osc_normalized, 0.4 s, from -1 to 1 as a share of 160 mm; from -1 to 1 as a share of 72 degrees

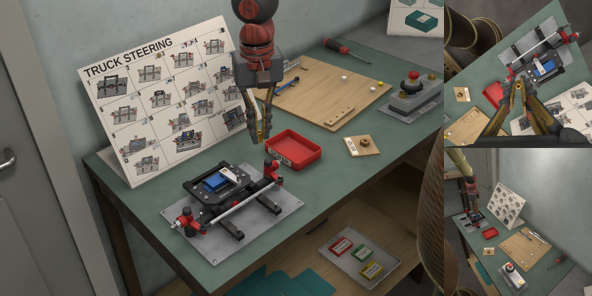R 441 300 1051, 0 -1 -100, 45 89 -1, 11. Base. Camera -200 773 1621, 68 -40 -61, -55 -83 -7

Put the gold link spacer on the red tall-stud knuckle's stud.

[-0.190, 0.553, -0.005, 0.000, -0.003, 0.014, 0.86, 0.000, 0.000, 0.000]
